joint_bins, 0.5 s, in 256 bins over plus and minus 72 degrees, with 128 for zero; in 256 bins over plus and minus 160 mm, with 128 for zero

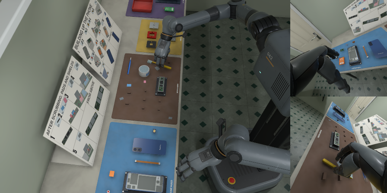R joints -18 69 11 108 93 -62 -45, 445 -445 859, -1 -2 -100, 69 72 -1, 22, tips 17 28 123, 25 66 124, 6 66 124, -13 40 67. L joints 101 92 -96 109 -96 54 -136, 561 239 1067, 0 0 -100, -100 0 0, 96, tips 17 13 122, 29 -106 123, 6 -107 125, -18 -107 121. Torso joints 652. Camera 841 580 2074, -16 -56 -82, -96 28 -1

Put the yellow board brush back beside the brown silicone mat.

130 126 123 125 127 130 126 54 128 126 129 128 127 129 128 128 129 128 129 128 128 128 128 128 128 128 128 255 128 128 128 128 128 128 128 128 128 128 128 128 128
